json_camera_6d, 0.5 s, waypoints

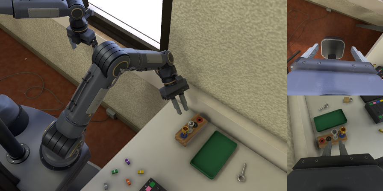R 161 59 1167, 38 89 24, -83 45 -33, 24. L -256 -195 1226, 0 60 80, 87 39 -30, 110. Camera 1092, 0 -60 -80
{"right": {"position": [0.161, 0.059, 1.167], "rotation": [0.400, 0.076, -0.913, -0.832, 0.447, -0.327], "gripper": 0.024}, "left": {"position": [-0.256, -0.195, 1.226], "rotation": [0.491, -0.696, 0.524, 0.871, 0.392, -0.295], "gripper": 0.110}}

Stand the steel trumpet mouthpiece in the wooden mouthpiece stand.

{"right": {"position": [0.156, 0.044, 1.160], "rotation": [0.398, 0.075, -0.914, -0.834, 0.444, -0.327], "gripper": 0.045}, "left": {"position": [-0.256, -0.195, 1.226], "rotation": [0.491, -0.697, 0.523, 0.871, 0.391, -0.296], "gripper": 0.110}}
